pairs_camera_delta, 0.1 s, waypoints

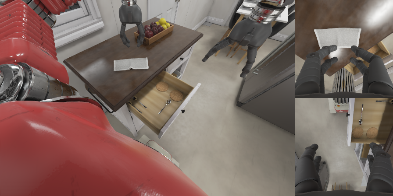R 312 -139 397, 0 54 84, -79 -52 33, 126, tips 18 -74 147, 18 74 147, -18 74 147, -18 -74 147. L -71 -285 503, -1 54 84, 100 -5 5, 34, tips 18 25 147, 18 -25 147, -18 -25 147, -18 24 147. Camera 1321, 0 -54 -84

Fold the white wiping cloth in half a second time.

R: position x=+1 y=+1 z=+0 | L: position x=+40 y=+35 z=+73 rotation rx=+0.4 ry=-0.3 rz=-1.5 grip=-1 thumb thumb_x=+0 thumb_y=+0 thumb_z=-1 index index_x=+0 index_y=+0 index_z=+0 middle middle_x=+0 middle_y=-1 middle_z=+0 ring ring_x=+0 ring_y=+0 ring_z=+0
